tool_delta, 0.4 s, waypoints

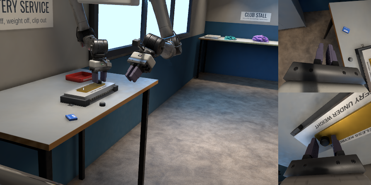R -189 372 1518, 0 100 1, -71 0 -70, 40. L -16 263 1147, -48 70 -52, -73 0 68, 12. Base. Camera 442, 1 27 96, 100 -5 0

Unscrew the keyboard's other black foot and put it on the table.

R500500504500500500460 L500500500 B500500500
